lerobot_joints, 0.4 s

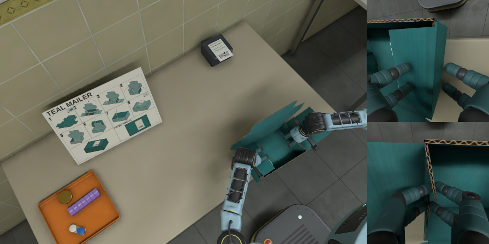R joints 59 37 -67 108 61 -97 -25, 463 -122 48, 12 0 -99, 4 100 0, 0, tips 18 3 125, 19 17 128, -19 7 125, -19 -7 125. L joints 75 43 -83 97 93 -72 -43, 480 95 59, -3 -36 -93, 7 93 -36, 48, tips 19 32 116, 19 -33 116, -19 -32 116, -19 32 115. Torso joints 628. Base. Camera 344 539 1331, 33 -23 -92, -58 -81 -1
{"right_j1.pos": 59.4, "right_j2.pos": 37.1, "right_j3.pos": -67.3, "right_j4.pos": 107.7, "right_j5.pos": 61.3, "right_j6.pos": -96.7, "right_j7.pos": -24.5, "right_grip.pos": 0, "right_thumb_x.pos": 18.3, "right_thumb_y.pos": 3.1, "right_thumb_z.pos": 124.9, "right_index_x.pos": 18.6, "right_index_y.pos": 16.5, "right_index_z.pos": 128.2, "right_middle_x.pos": -18.6, "right_middle_y.pos": 6.8, "right_middle_z.pos": 124.9, "right_ring_x.pos": -18.6, "right_ring_y.pos": -7.1, "right_ring_z.pos": 125.4, "left_j1.pos": 74.6, "left_j2.pos": 43.1, "left_j3.pos": -82.7, "left_j4.pos": 97.4, "left_j5.pos": 92.8, "left_j6.pos": -72.4, "left_j7.pos": -43.3, "left_grip.pos": 43, "left_thumb_x.pos": 19.0, "left_thumb_y.pos": 32.0, "left_thumb_z.pos": 115.5, "left_index_x.pos": 18.6, "left_index_y.pos": -32.7, "left_index_z.pos": 116.0, "left_middle_x.pos": -18.6, "left_middle_y.pos": -32.1, "left_middle_z.pos": 115.6, "left_ring_x.pos": -18.6, "left_ring_y.pos": 31.9, "left_ring_z.pos": 115.4, "t1.pos": 627.7, "forward.pos": 0.0, "left.pos": 0.0, "turn_left.pos": 0.0}

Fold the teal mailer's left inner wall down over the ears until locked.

{"right_j1.pos": 59.5, "right_j2.pos": 36.9, "right_j3.pos": -67.3, "right_j4.pos": 107.5, "right_j5.pos": 61.3, "right_j6.pos": -96.8, "right_j7.pos": -24.5, "right_grip.pos": 0, "right_thumb_x.pos": 18.5, "right_thumb_y.pos": 16.5, "right_thumb_z.pos": 115.4, "right_index_x.pos": 18.6, "right_index_y.pos": 0.2, "right_index_z.pos": 121.7, "right_middle_x.pos": -18.6, "right_middle_y.pos": -5.4, "right_middle_z.pos": 118.3, "right_ring_x.pos": -18.6, "right_ring_y.pos": 5.5, "right_ring_z.pos": 118.6, "left_j1.pos": 80.0, "left_j2.pos": 32.1, "left_j3.pos": -91.2, "left_j4.pos": 93.9, "left_j5.pos": 81.4, "left_j6.pos": -83.0, "left_j7.pos": -32.1, "left_grip.pos": 44, "left_thumb_x.pos": 19.0, "left_thumb_y.pos": 32.1, "left_thumb_z.pos": 115.8, "left_index_x.pos": 18.6, "left_index_y.pos": -33.4, "left_index_z.pos": 115.9, "left_middle_x.pos": -18.6, "left_middle_y.pos": -33.0, "left_middle_z.pos": 116.0, "left_ring_x.pos": -18.6, "left_ring_y.pos": 32.2, "left_ring_z.pos": 115.2, "t1.pos": 627.5, "forward.pos": 0.0, "left.pos": 0.2, "turn_left.pos": 0.0}
